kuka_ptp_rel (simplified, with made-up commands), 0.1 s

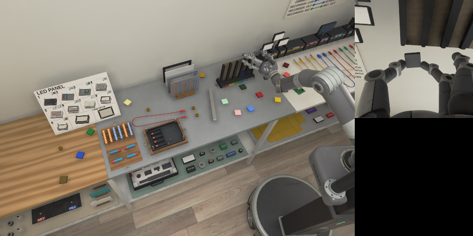R joints -40 53 -21 100 30 -72 -58, 829 309 241, 95 32 4, -32 95 -1, 36, tips 0 -32 176, 30 101 173, 0 27 178, -30 111 168. Torso joints 793. Base. Camera -352 884 1334, 54 -2 -84, -4 -100 0

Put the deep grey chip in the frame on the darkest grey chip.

PTP_REL {A1 0.10, A2 0.34, A3 0.02, A4 -0.40, A5 0.10, A6 -0.14, A7 -0.02}
GRIP(21.0)
